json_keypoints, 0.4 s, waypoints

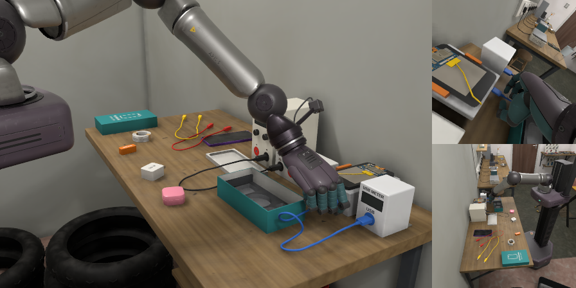R 499 -360 13, 22 -4 -98, -21 -98 0, 8, tips 17 30 106, 18 64 108, 6 43 74, -10 40 66, -22 39 60. Base. Camera -146 -692 408, 67 65 -35, 70 -72 0
{"arm": {"points": [472.8, -355.3, 129.8, 501.7, -346.6, 12.8, 495.8, -374.2, 12.7], "thumb": [17.2, 30.3, 106.1], "index": [17.6, 63.8, 107.8], "middle": [6.3, 43.2, 74.2], "ring": [-9.7, 40.3, 66.3], "little": [-21.7, 39.2, 59.7]}, "base": [0.0, 0.0, 0.000]}

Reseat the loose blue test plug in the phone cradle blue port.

{"arm": {"points": [473.2, -354.1, 130.3, 501.4, -349.1, 13.3, 497.0, -369.4, 13.2], "thumb": [17.1, 35.3, 106.1], "index": [17.6, 58.8, 107.8], "middle": [6.3, 43.2, 74.3], "ring": [-9.7, 40.3, 66.4], "little": [-21.6, 39.3, 59.7]}, "base": [0.0, 0.1, 0.000]}
